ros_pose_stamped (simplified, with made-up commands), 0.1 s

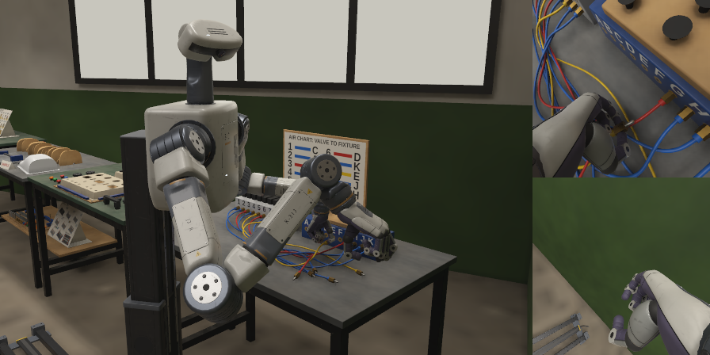R 500 -256 317, 0 0 -100, 100 0 0, 16, tips 17 25 106, 17 69 108, 6 44 74, -10 41 66, -22 40 60. L 365 525 52, 41 -23 -88, 62 -63 46, 1, tips 18 -35 106, 19 -58 106, 7 -45 63, -10 -43 56, -22 -42 51. Base. Camera 479 -1259 728, -19 96 -22, 98 20 0
right_pose: {position: {x: 0.4996, y: -0.2564, z: 0.3169}, orientation: {x: 0.708, y: 0.706, z: -0.001, w: 0.001}}
right_gripper: {position: 0.0159}
right_thumb: {thumb_x: 0.0168, thumb_y: 0.0254, thumb_z: 0.1064}
right_index: {index_x: 0.0174, index_y: 0.0687, index_z: 0.1080}
right_middle: {middle_x: 0.0059, middle_y: 0.0437, middle_z: 0.0744}
right_ring: {ring_x: -0.0098, ring_y: 0.0406, ring_z: 0.0660}
right_little: {little_x: -0.0217, little_y: 0.0395, little_z: 0.0596}
left_pose: {position: {x: 0.3648, y: 0.5247, z: 0.0524}, orientation: {x: 0.891, y: 0.383, z: 0.149, w: 0.194}}
left_gripper: {position: 0.0012}
left_thumb: {thumb_x: 0.0176, thumb_y: -0.0351, thumb_z: 0.1056}
left_index: {index_x: 0.0189, index_y: -0.0577, index_z: 0.1064}
left_middle: {middle_x: 0.0068, middle_y: -0.0449, middle_z: 0.0628}
left_ring: {ring_x: -0.0100, ring_y: -0.0427, ring_z: 0.0560}
left_little: {little_x: -0.0219, little_y: -0.0417, little_z: 0.0509}
base: {forward: 0.0000, left: 0.0000, turn_left: 0.000}

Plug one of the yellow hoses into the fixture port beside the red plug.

right_pose: {position: {x: 0.4997, y: -0.2565, z: 0.3169}, orientation: {x: 0.708, y: 0.706, z: -0.001, w: 0.001}}
right_gripper: {position: 0.0161}
right_thumb: {thumb_x: 0.0169, thumb_y: 0.0246, thumb_z: 0.1064}
right_index: {index_x: 0.0166, index_y: 0.0687, index_z: 0.1080}
right_middle: {middle_x: 0.0059, middle_y: 0.0438, middle_z: 0.0745}
right_ring: {ring_x: -0.0099, ring_y: 0.0406, ring_z: 0.0655}
right_little: {little_x: -0.0216, little_y: 0.0395, little_z: 0.0596}
left_pose: {position: {x: 0.3662, y: 0.5634, z: 0.0455}, orientation: {x: 0.850, y: 0.460, z: 0.157, w: 0.206}}
left_gripper: {position: 0.0000}
left_thumb: {thumb_x: 0.0212, thumb_y: -0.0590, thumb_z: 0.0889}
left_index: {index_x: 0.0238, index_y: -0.0352, index_z: 0.0906}
left_middle: {middle_x: 0.0068, middle_y: -0.0444, middle_z: 0.0634}
left_ring: {ring_x: -0.0105, ring_y: -0.0422, ring_z: 0.0563}
left_little: {little_x: -0.0215, little_y: -0.0417, little_z: 0.0511}
base: {forward: 0.0000, left: 0.0000, turn_left: -0.001}
